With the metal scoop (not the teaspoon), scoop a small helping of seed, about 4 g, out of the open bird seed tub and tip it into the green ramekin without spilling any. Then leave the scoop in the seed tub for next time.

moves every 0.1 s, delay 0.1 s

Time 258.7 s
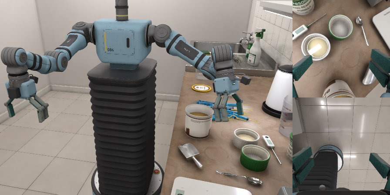C524 R391607442500600500402500521120e403569498 L574602431516590459422486439120e576580507

L467493479498519488500
L471492483499516490500
L478493488499511492500
L485495492499507495500
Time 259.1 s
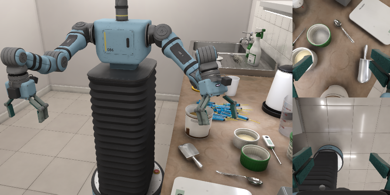C524 R391607442500600500402500521120e403568498 L561599422519586453408499462120e561587496

L493497497499504498500
hold
hold
hold
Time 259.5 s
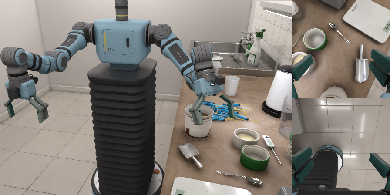C524 R391607442500600500402500521120e403568498 L559598421519585451406502466120e557588494

hold
L494505495503500501460
L487511489506500503460
L477520481511500505460
